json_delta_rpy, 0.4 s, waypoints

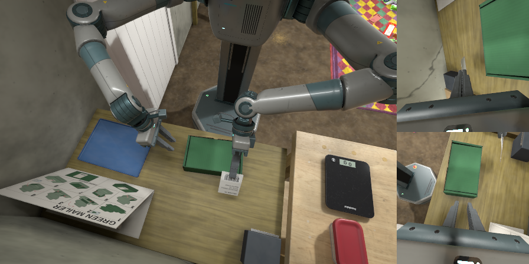R 662 -119 154, -5 38 -93, 98 17 2, 27. L 705 140 181, 61 9 -79, -78 -11 -62, 0. Base. Camera 897 99 896, -39 -16 -91, -32 95 -3

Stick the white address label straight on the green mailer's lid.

{"right": {"position": {"x": -0.1, "y": -1.3, "z": -0.2}}, "left": {"position": {"x": -82.3, "y": -108.2, "z": 2.2}, "rotation": {"roll": 0.1, "pitch": -0.1, "yaw": 1.8}}}
